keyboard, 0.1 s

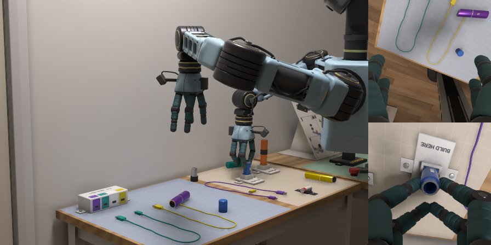R 205 474 1915, -1 100 -2, -51 -2 -86, 18, tips 19 -16 130, 19 18 131, -19 6 127, -19 -6 127. L 16 261 1479, 0 100 0, 35 0 94, 112, tips 19 66 131, 19 -66 131, -19 -66 131, -19 66 131. Base. Camera 536, 0 17 99, 100 -1 0

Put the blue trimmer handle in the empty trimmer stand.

R> x15 thumb 0 -7 3 index 0 13 6 middle 0 6 3 ring 0 -5 3 L> d11 f6 w8 q2 l1 x17 thumb 0 -6 0 index 0 6 0 middle 0 6 0 ring 0 -6 0
